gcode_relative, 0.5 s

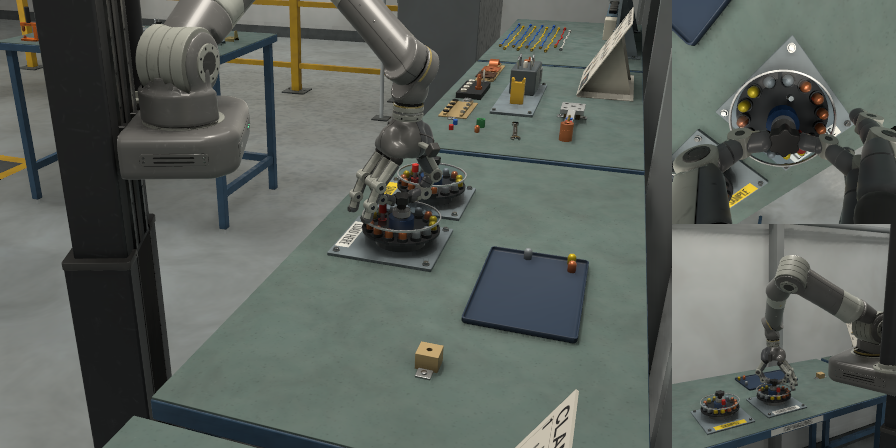R 471 77 96, -3 -1 -100, -91 -41 3, 28, tips 0 -26 157, 30 94 176, 0 25 159, -30 94 176. Base. Camera 316 -1314 666, 1 91 -41, 100 -2 0

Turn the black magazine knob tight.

G91 G1 X0.0 Y0.0 Z0.0 A0.0 B-0.1 C0.3 S41.2
M100 (thumb) 0.0 -19.4 5.9
M100 (index) 0.0 7.0 -3.5
M100 (middle) 0.0 24.4 8.2
M100 (ring) 0.0 7.0 -3.5
